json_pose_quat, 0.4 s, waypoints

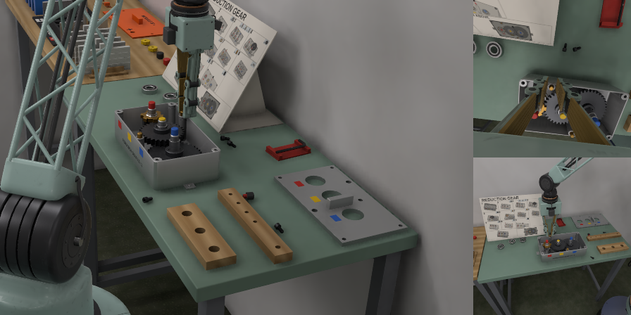R 613 -486 100, 0 1 -100, -100 -2 0, 23. Base. Camera -1006 161 869, 80 -39 -46, -41 -91 5
{"arm": {"position": [0.613, -0.486, 0.100], "rotation": [0.001, -0.714, 0.700, 0.002], "gripper": 0.023}, "base": [0.000, 0.000, 0.000]}

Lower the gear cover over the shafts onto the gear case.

{"arm": {"position": [0.612, -0.486, 0.108], "rotation": [0.001, -0.714, 0.701, 0.001], "gripper": 0.027}}
